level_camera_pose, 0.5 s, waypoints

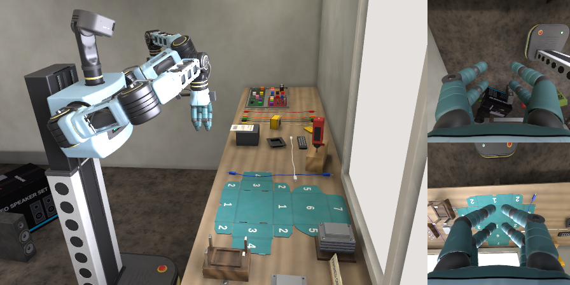R -65 463 1151, 2 100 -1, 20 0 98, 7, tips 19 -12 131, 19 12 131, -19 12 131, -19 -12 131. L -310 461 1784, 0 100 0, -17 0 -99, 37, tips 19 27 131, 19 -27 131, -19 -27 131, -19 27 131. Base. Camera 776, -3 42 91, 100 6 0
R484616538502600499520500598007t500500500i500500500m500500500r500500500 L422615696500600500483500401037t500500500i500500500m500500500r500500500 B500500500

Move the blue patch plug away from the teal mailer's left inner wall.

R500642496516599498535496593007 L422615696500600500483500401038
